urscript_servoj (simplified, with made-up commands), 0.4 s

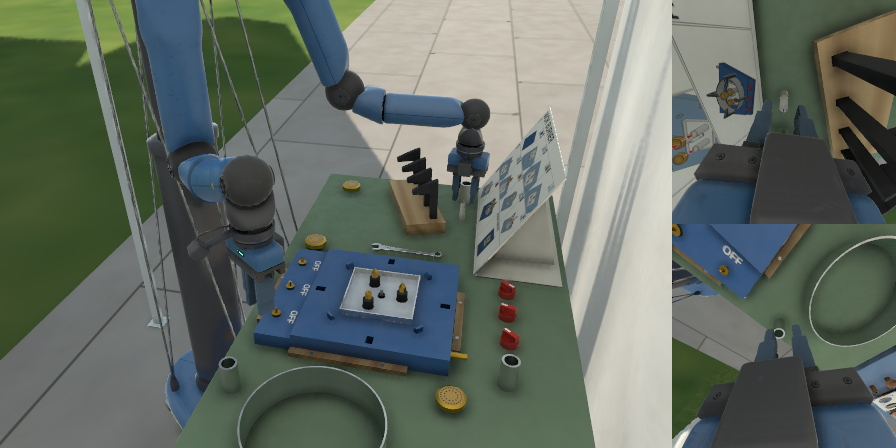R joints 37 -7 120 0 -113 -100, 320 -395 180, 0 0 -100, 89 -45 0, 24. L joints 11 14 75 0 -89 -101, 514 300 69, 0 0 -100, -100 0 0, 34. Torso joints 831. Base. Camera 736 -1004 768, -35 78 -52, 91 40 -1
right: servoj([0.6421, -0.1214, 2.1014, -0.0023, -1.9780, -1.7478])
right: rq_move(190)
left: servoj([0.1889, 0.2485, 1.3122, -0.0047, -1.5618, -1.7587])
left: rq_move(162)
set_torso([0.831])
set_base([0.000, 0.000, 0.0000])

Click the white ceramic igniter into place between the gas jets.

right: servoj([0.6423, -0.1210, 2.1005, -0.0024, -1.9778, -1.7481])
left: servoj([0.1882, 0.2582, 1.2240, -0.0057, -1.4824, -1.7567])
